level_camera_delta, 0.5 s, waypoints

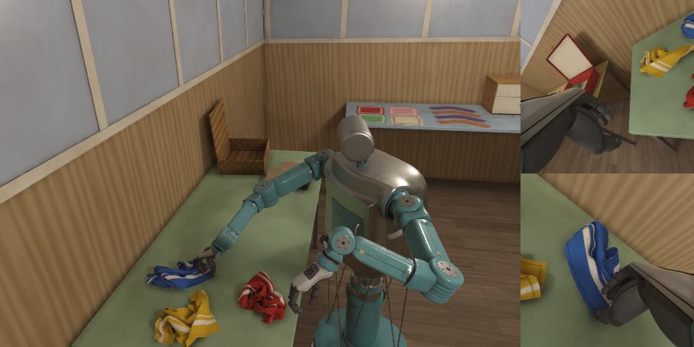R -247 1025 1237, 0 100 0, -85 0 53, 28, tips 15 26 124, 21 68 125, 4 68 125. L 100 807 826, -1 100 0, 90 1 43, 29, tips 15 -25 124, 21 -69 125, 4 -69 125. Base. Camera 1040, -1 43 90, 100 3 0

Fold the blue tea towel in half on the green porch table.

R500503501500500500488t500507500i500493500m500492500 L500500500500500500501t500501500i500500500m500499500
